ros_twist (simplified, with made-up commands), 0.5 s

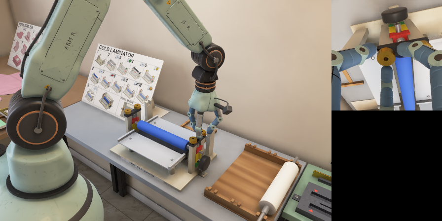R 388 -194 153, 0 0 -100, -75 66 0, 33, tips 0 -24 147, 21 12 147, -21 12 147. Base. Camera -254 -571 644, 67 55 -49, 63 -77 0

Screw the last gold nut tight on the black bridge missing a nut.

twist: {linear: {x: 0.000, y: 0.000, z: 0.000}, angular: {x: 0.00, y: 0.00, z: -0.09}}
gripper: {position: 0.020}
thumb: {thumb_x: 0.000, thumb_y: 0.012, thumb_z: 0.000}
index: {index_x: -0.010, index_y: -0.006, index_z: 0.000}
middle: {middle_x: 0.010, middle_y: -0.006, middle_z: 0.000}
cmd_vel: {linear: {x: 0.000, y: 0.000}, angular: {z: 0.000}}
